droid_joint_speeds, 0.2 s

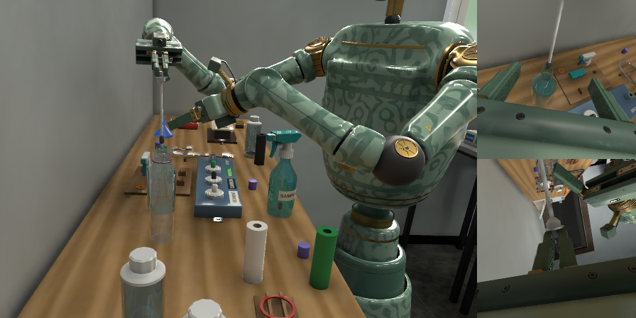R joints 66 22 -11 72 -125 106 98, 630 -164 351, 26 90 -34, -96 27 0, 9. L joints 65 10 -55 91 -146 61 -12, 582 -111 242, 46 -75 -47, -85 -52 1, 99. Torso joints 317. Base. Camera 915 664 427, -50 -81 -31, -86 50 7

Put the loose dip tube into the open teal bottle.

[-0.20, 0.00, 0.01, 0.02, 0.04, -0.10, -0.11, 0.94, 0.00, 0.00, 0.00, 0.00, 0.00, 0.00, 0.00, 0.10, 0.000, 0.000, 0.000, 0.00]
